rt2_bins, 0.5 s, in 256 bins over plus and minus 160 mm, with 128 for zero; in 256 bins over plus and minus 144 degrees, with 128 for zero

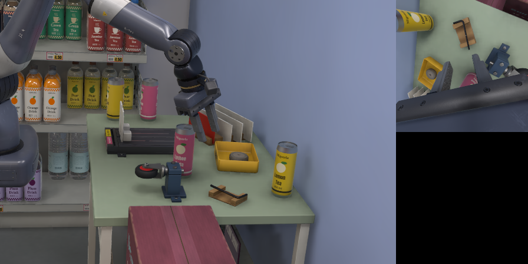R 593 -206 171, 36 3 -93, -73 -61 -30, 40. Base. Camera 264 -1683 712, 19 92 -34, 98 -17 8

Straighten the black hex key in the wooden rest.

0 128 128 130 128 128 128 163 128 128 128
